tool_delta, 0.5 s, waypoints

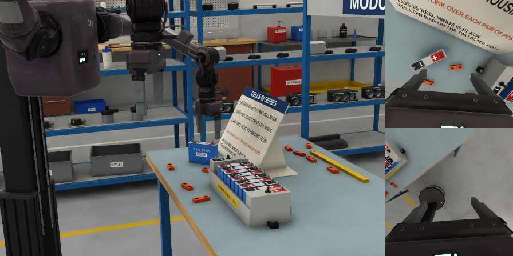R -99 220 1111, 0 100 0, -23 0 -97, 110. L 44 495 1903, 0 100 -1, 53 -1 -85, 110. Base. Camera 638, -1 24 97, 100 3 0

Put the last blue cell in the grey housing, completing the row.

R500500500500500500500 L516433499500500441500 B500500500
